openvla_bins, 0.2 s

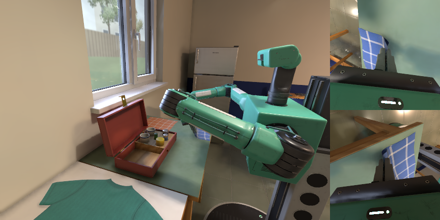R 243 89 1288, 32 94 -5, 84 -31 -44, 2. L 202 143 1070, 40 85 35, -88 24 41, 2. Base. Camera 516, 2 -95 -31

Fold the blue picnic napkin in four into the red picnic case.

114 132 134 123 131 119 39 103 137 140 122 134 111 0 128 128 128
